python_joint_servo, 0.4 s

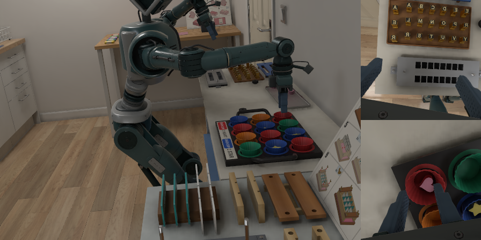R joints 97 65 -95 79 -87 91 -162, 495 -447 923, 0 1 -100, -8 -100 -1, 38. L joints 122 83 -84 134 -76 97 -136, 336 299 1069, 37 -6 -93, -16 -99 1, 110. Torso joints 329. Base. Camera 174 -1753 1403, -3 94 -35, 100 -1 -10
right.servo_j([1.697, 1.134, -1.664, 1.378, -1.513, 1.596, -2.819])
right.gripper.move(0.038)
left.servo_j([2.126, 1.447, -1.474, 2.341, -1.326, 1.696, -2.367])
left.gripper.move(0.110)
torso.move(0.329)
base.move(0.000, 0.000, 0.000)

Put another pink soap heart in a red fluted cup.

right.servo_j([1.707, 1.023, -1.654, 1.475, -1.530, 1.528, -2.658])
left.servo_j([2.130, 1.443, -1.471, 2.336, -1.320, 1.701, -2.367])
torso.move(0.326)
